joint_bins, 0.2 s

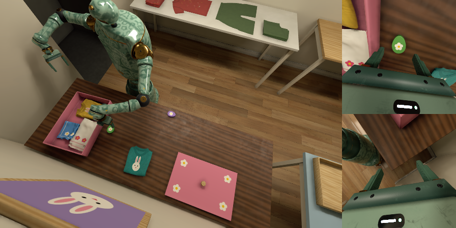R joints 78 79 -72 108 131 -85 -39, 449 -343 178, 12 43 -89, 99 -6 10, 90. L joints 69 39 -59 84 104 -119 -82, 556 267 95, 4 1 -100, -36 93 0, 78. Torso joints 311. Base. Camera 607 836 1124, -36 -22 -90, -61 79 5

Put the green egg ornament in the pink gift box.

128 128 128 128 128 128 128 210 122 124 129 119 117 137 123 166 128 128 128 128
